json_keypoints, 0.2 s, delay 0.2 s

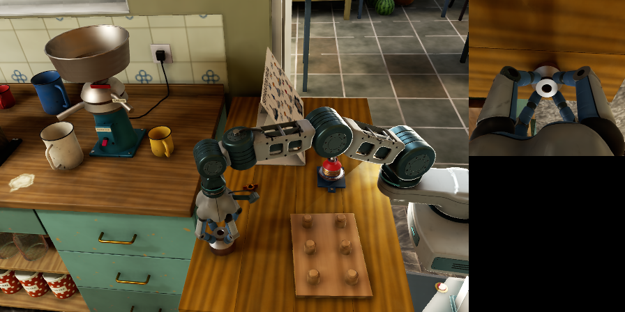R 693 233 916, -1 0 -100, 61 79 0, 38, tips 0 -28 156, 28 0 156, 0 28 156, -28 0 156. Base. Camera 441 922 1769, 21 -75 -63, -97 -22 -7
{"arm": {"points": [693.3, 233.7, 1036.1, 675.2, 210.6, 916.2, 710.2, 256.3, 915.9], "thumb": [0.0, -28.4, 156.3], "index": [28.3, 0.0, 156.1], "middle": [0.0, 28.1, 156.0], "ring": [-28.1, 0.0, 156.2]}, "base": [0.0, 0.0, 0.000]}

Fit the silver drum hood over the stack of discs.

{"arm": {"points": [691.7, 232.4, 1053.0, 678.7, 216.0, 933.1, 703.6, 248.5, 932.9], "thumb": [0.0, -16.1, 151.5], "index": [7.3, 0.0, 147.1], "middle": [0.0, 7.9, 146.9], "ring": [-7.2, 0.0, 147.1]}, "base": [0.1, 0.0, 0.000]}
